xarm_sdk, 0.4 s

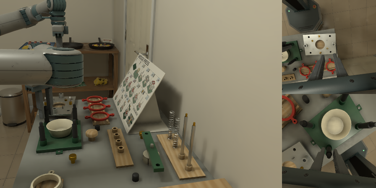R 403 75 873, 0 0 -100, -72 -70 0, 31. L 463 340 1047, 0 0 -100, 1 100 0, 31. Base. Camera 536 -932 1326, 25 90 -35, 97 -25 4
right.set_servo_cartesian([403.5, 74.6, 872.6, -179.9, -0.2, -45.6])
right.set_gripper_position(204)
left.set_servo_cartesian([462.5, 339.8, 1047.1, 179.9, 0.0, 179.4])
left.set_gripper_position(203)
base.move(0.0, 0.0, 0.0)

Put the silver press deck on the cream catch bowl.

right.set_servo_cartesian([403.7, 74.9, 896.5, -179.8, -0.2, -45.6])
left.set_servo_cartesian([465.8, 332.2, 1030.6, 180.0, -0.1, 170.7])
